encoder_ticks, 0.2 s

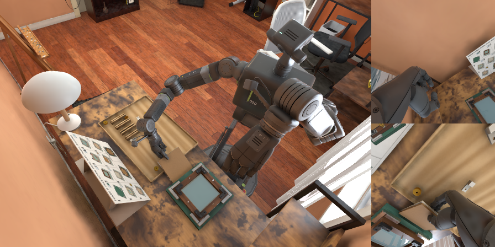R joints 26 49 -26 82 83 -86 104, 436 -289 55, 2 92 -40, -10 -39 -91, 5, tips 15 38 124, 24 57 126, 7 58 124, -10 43 56, -22 42 51. L joints 121 -1 -56 33 65 -98 18, 581 34 621, 0 0 -100, -97 25 0, 6, tips 17 -32 106, 18 -62 108, 6 -43 74, -10 -41 66, -22 -39 59. Torso joints 320. Base. Camera 893 35 1145, -53 -27 -81, -56 82 8
2343,2604,1751,2983,2988,1064,3233,5,15,38,124,24,57,126,7,58,124,-10,43,56,-22,42,51,3428,2039,1413,2420,2785,931,2250,6,17,-32,106,18,-62,108,6,-43,74,-10,-41,66,-22,-39,59,320,0,0,2048

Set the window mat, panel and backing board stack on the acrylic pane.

2346,2612,1756,2997,2995,1054,3244,0,20,69,109,20,39,117,5,44,118,-10,43,56,-22,42,51,3428,2039,1413,2421,2785,931,2250,6,17,-32,107,17,-62,108,6,-43,74,-10,-41,66,-21,-39,59,320,0,0,2048
